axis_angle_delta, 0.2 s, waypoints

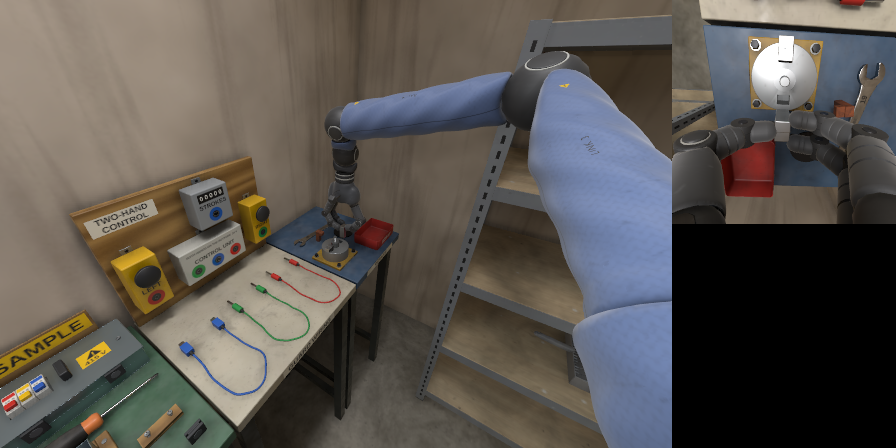R 891 -229 87, 0 1 -100, 74 67 1, 11, tips 0 -19 158, 15 14 160, -15 14 159. Base. Head -13 31. Camera 145 -26 582, 83 -20 -53, -23 -97 0

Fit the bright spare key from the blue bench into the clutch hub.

position: -0.4 0.4 0.0; rotation: 0.67 0.01 -0.74 0.3; gripper: 0.0; thumb: 0.0 1.7 -1.1; index: 0.0 -1.6 -0.8; middle: 0.0 -1.6 -0.8
base: 0.0 0.0 0.0
head: 0.1 -0.2
